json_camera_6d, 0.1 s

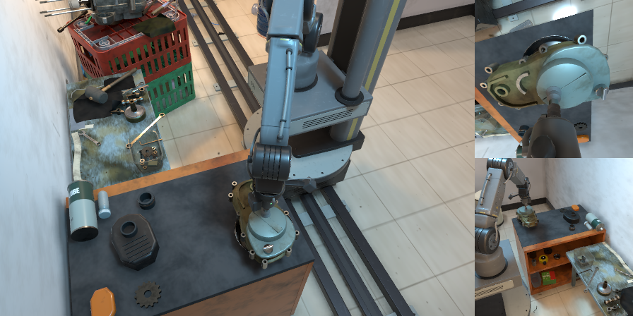R 67 134 864, 0 64 77, 35 72 -60, 40. Base. Camera 946, 0 -64 -77
{"arm": {"position": [0.067, 0.134, 0.864], "rotation": [0.938, -0.264, 0.223, 0.346, 0.719, -0.603], "gripper": 0.040}, "base": [0.000, 0.000, 0.000]}

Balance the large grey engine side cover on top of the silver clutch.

{"arm": {"position": [0.067, 0.128, 0.857], "rotation": [0.938, -0.264, 0.223, 0.345, 0.720, -0.602], "gripper": 0.040}, "base": [0.000, 0.000, 0.000]}
